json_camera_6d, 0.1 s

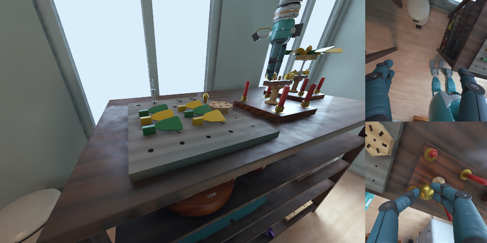R 307 -166 422, 3 91 42, 62 -34 71, 20, tips 0 -20 145, 12 17 146, -12 19 147. L -413 -149 12, 0 91 42, 82 -24 52, 126, tips 0 75 145, 12 -74 147, -12 -74 147. Base. Head -35 25. Camera 169, 0 -91 -42
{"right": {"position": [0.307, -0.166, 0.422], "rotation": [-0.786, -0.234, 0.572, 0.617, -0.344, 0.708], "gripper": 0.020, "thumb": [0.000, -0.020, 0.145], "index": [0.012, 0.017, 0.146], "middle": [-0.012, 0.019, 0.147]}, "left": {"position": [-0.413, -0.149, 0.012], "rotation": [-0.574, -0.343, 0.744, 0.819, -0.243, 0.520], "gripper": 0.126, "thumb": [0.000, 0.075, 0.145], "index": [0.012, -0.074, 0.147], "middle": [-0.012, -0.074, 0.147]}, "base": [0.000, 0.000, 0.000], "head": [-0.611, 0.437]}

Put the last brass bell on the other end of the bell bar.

{"right": {"position": [0.308, -0.162, 0.424], "rotation": [-0.786, -0.234, 0.572, 0.617, -0.344, 0.708], "gripper": 0.019, "thumb": [0.000, -0.021, 0.145], "index": [0.012, 0.017, 0.146], "middle": [-0.012, 0.019, 0.147]}, "left": {"position": [-0.413, -0.149, 0.012], "rotation": [-0.574, -0.343, 0.744, 0.819, -0.243, 0.520], "gripper": 0.126, "thumb": [0.000, 0.075, 0.145], "index": [0.012, -0.074, 0.147], "middle": [-0.012, -0.074, 0.147]}, "base": [0.000, 0.000, 0.000], "head": [-0.609, 0.437]}
